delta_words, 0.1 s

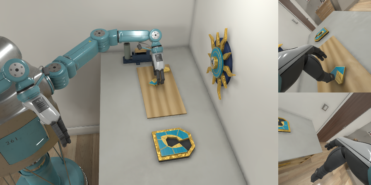R -278 647 490, 0 100 0, 71 0 -71, 96, tips 15 -12 123, 21 106 124, 4 106 125. L 81 897 1024, 1 100 -2, -26 2 96, 62, tips 15 -8 124, 24 -85 125, 6 -86 125. Camera 966, -1 70 71, 100 2 0

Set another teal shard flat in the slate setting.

R right 0 tipaway 0 L left 6 down 11 away 24 tipaway 1 open 1t501500500i500500500m500499500
